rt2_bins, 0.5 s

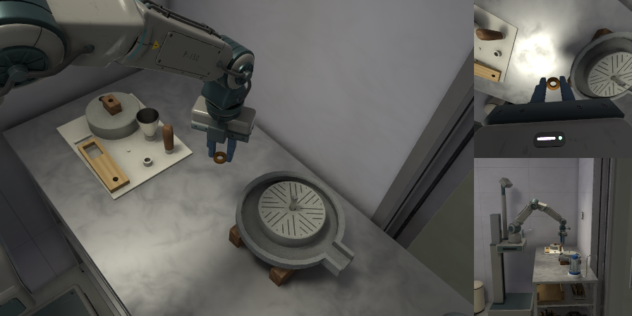R 588 -116 177, -1 1 -100, 56 -83 -1, 27. Base. Camera 235 -525 807, 45 46 -77, 76 -64 6

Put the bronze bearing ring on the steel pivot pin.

0 165 45 141 128 128 47 255 128 128 128
